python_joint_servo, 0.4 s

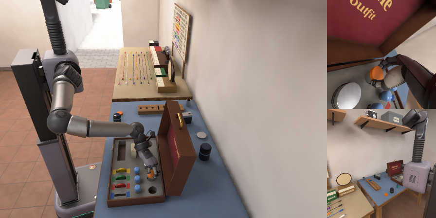R joints 121 105 42 99 32 69 -92, 347 -582 70, -2 -14 -99, 27 -96 13, 34, tips 13 16 104, 20 63 105, 5 62 105, -8 36 47. Torso joints 834. Base. Camera 153 -1141 803, 32 77 -56, 93 -36 4
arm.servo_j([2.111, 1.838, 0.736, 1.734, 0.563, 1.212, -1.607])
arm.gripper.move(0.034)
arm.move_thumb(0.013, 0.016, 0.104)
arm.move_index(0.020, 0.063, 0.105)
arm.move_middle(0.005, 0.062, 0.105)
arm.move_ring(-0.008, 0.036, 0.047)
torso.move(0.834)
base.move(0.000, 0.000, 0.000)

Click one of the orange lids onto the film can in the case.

arm.servo_j([2.129, 1.817, 0.760, 1.655, 0.754, 1.191, -1.745])
arm.gripper.move(0.020)
arm.move_thumb(0.014, 0.033, 0.101)
arm.move_index(0.019, 0.055, 0.103)
arm.move_middle(0.005, 0.054, 0.103)
base.move(0.000, 0.000, 0.001)
